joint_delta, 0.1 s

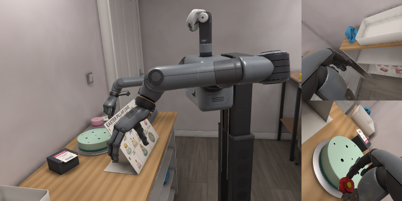R joints 19 65 -17 93 93 -60 -56, 593 -374 142, 19 -3 -98, 47 88 6, 17, tips 16 23 123, 26 69 125, 6 45 63, -14 43 57. L joints 101 127 -101 114 -98 57 -143, 463 462 327, 0 0 -100, -91 -42 0, 96, tips 17 13 122, 29 -106 123, 6 -107 125, -18 -107 121. Torso joints 752. Base. Camera 442 1119 671, -9 -95 -29, -99 11 -8

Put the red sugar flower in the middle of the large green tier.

R609425434433470467474485t503515497i499485496m500500501r500500500 L500500499499501499499500 B500500500
